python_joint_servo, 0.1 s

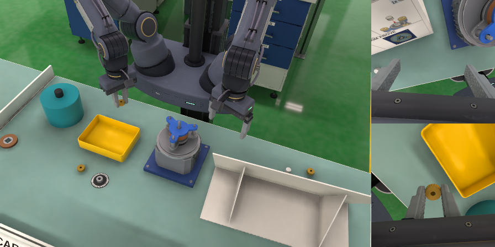R joints 22 28 53 117 -45 65 -3, 368 -126 111, 0 0 -100, 86 -51 0, 23. L joints -54 15 -58 104 -8 66 -21, 400 246 191, 0 0 -100, -35 -94 0, 101. Torso joints 477. Base. Camera 1066 334 916, -64 -21 -74, -36 93 4
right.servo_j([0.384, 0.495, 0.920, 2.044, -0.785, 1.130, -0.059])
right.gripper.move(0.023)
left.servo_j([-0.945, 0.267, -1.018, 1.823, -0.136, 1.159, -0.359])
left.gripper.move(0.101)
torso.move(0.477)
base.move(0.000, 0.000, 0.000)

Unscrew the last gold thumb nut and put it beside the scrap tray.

right.servo_j([0.413, 0.420, 0.789, 2.151, -0.776, 0.985, 0.349])
right.gripper.move(0.000)
left.servo_j([-1.007, 0.349, -0.975, 1.760, -0.066, 1.202, -0.333])
